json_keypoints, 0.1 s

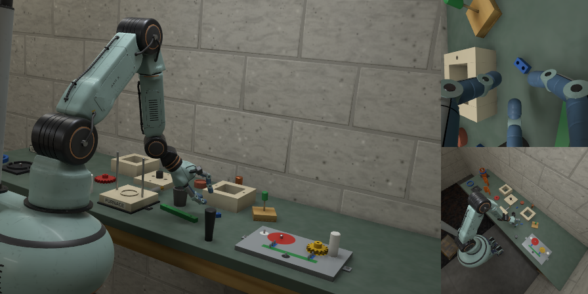R 482 -105 81, 54 -44 -72, -55 46 -70, 35, tips 0 -26 147, 22 13 147, -22 13 147. Base. Camera -798 -892 606, 84 49 -23, 51 -86 7
{"arm": {"points": [417.0, -51.6, 167.5, 496.8, -117.7, 100.8, 466.3, -92.2, 62.2], "thumb": [0.0, -25.8, 146.7], "index": [22.4, 13.1, 146.8], "middle": [-21.8, 12.7, 146.8]}, "base": [0.0, 0.0, 0.000]}

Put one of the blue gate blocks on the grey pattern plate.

{"arm": {"points": [415.8, -51.3, 165.6, 495.2, -118.0, 99.1, 464.6, -92.2, 60.1], "thumb": [0.0, -26.2, 146.8], "index": [22.7, 13.3, 146.9], "middle": [-22.1, 12.9, 146.9]}, "base": [0.0, -0.1, 0.000]}
